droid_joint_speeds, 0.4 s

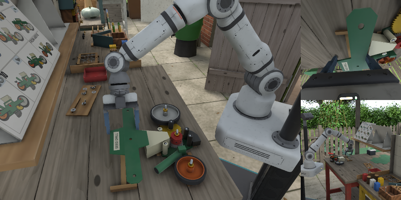R joints -42 36 89 36 59 72, 432 479 98, -31 39 -87, -78 -63 0, 87. Torso joints 453. Base. Camera 101 865 568, 41 -71 -57, -87 -50 0

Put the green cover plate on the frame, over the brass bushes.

[0.08, -0.45, 0.74, 0.07, -0.18, -0.31, 0.30, 0.000, 0.000, 0.000, 0.000]
